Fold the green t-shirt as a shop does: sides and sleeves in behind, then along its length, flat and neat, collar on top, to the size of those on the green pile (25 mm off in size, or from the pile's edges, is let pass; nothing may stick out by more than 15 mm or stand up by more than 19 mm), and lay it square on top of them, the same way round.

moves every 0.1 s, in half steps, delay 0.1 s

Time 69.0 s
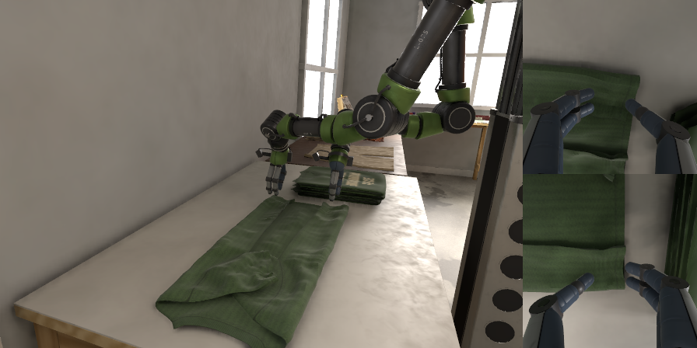C516 R562590520496600504532498595044t500469645i512530647m488530647e656526532 L516591534495600500539502592043t500531645i512470646m488470646e571519457

R509504492 L506500506501496494500
hold
hold
hold
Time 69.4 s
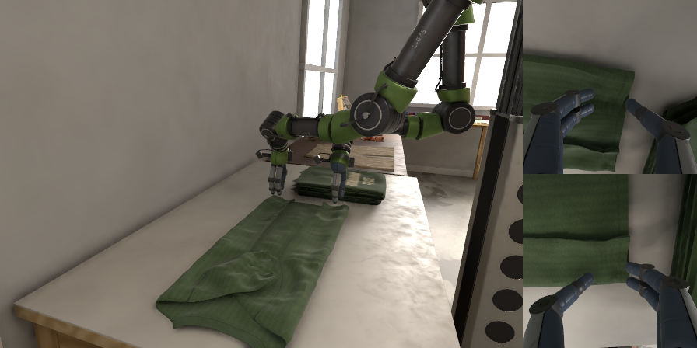C516 R564591518500600500535500594044t500469645i512530647m488530647e656526532 L517591536500600500535500594043t500531645i512470646m488470646e570518459

R501502497 L501502497
R501506497 L501506497
R500512496 L501512497
R500516496 L501516497
R500520496 L500520496
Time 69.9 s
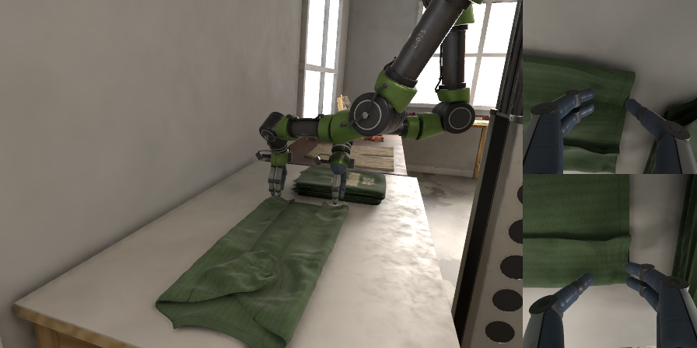C516 R564592518500600500535500594044t500469645i512530647m488530647e656526532 L517592536500600500535500594043t500531645i512470646m488470646e570518459

R501524494 L500522496
R501524494 L500524496
R501522494 L501522497
R501520497 L501520497
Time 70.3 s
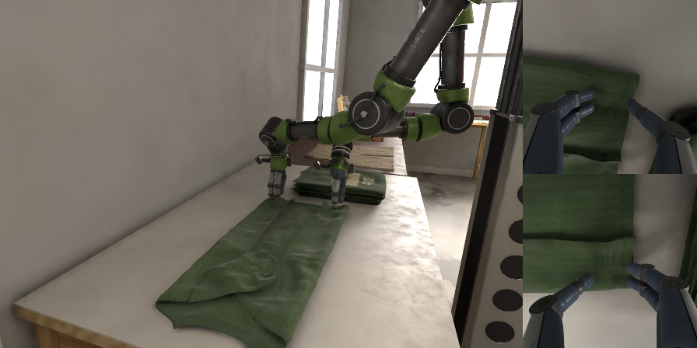C516 R564596517501600500535500594044t500469645i512530647m488530647e655526532 L517596535500600500535500594043t500531645i512470646m488470646e569518459

R501518497 L502518499
R501518497 L502516499
R499516498 L503516498
R502514499 L502514499
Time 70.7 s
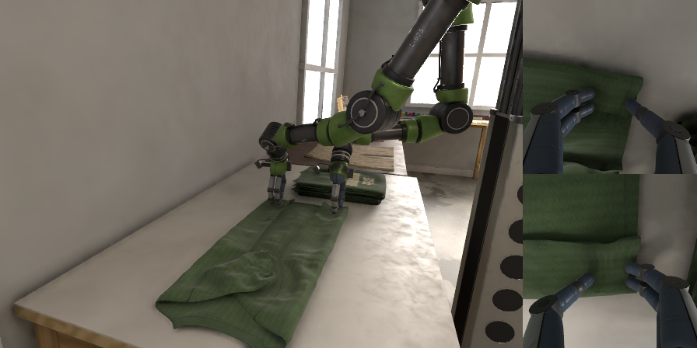C516 R563600517500600500535500594044t500469645i512530647m488530647e654527532 L517600535500600500535500594043t500531645i512470646m488470646e568517460

R502512499 L501512497
R502508499 L502508499
R502506499 L502506499t500501500
hold
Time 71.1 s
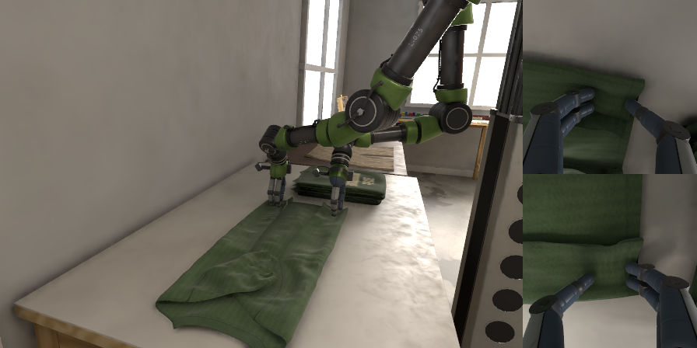C516 R563602517500600500535500594045t500469645i512530646m488530647e654527532 L517602535500600500535500594043t500531645i512470646m488470646e567517461

Lm500499500
Lt500501501
Lm500499501
Rt500500501
Ri500500501m500499500 Lt500502501i500500501
Rt500504500i500496500m500496500 Lt500497500i500504500m500504500
Rt500505500m500495500 Lt500495500m500505500
R502506499t500506500i500495500 Lt500495500i500505500m500505500
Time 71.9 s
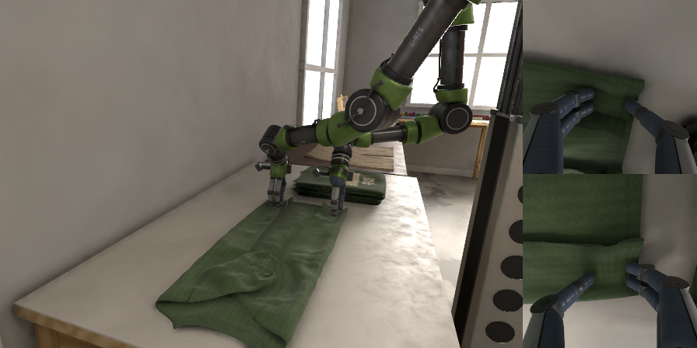C516 R563602517500600500535500594044t500469646i512530647m488530646e653527532 L517602535500600500535500594043t500530646i512470647m488470647e567516461

Rt500505500i500496500m500495500 Lt500495500i500505500m500505500
Rt500505500i500496500 Lt500495500m500505500
Rt500505500i500496500m500496500 Lt500495500i500505500m500505500
Rt500505500i500496500m500496500 Lt500495500i500505500m500505500
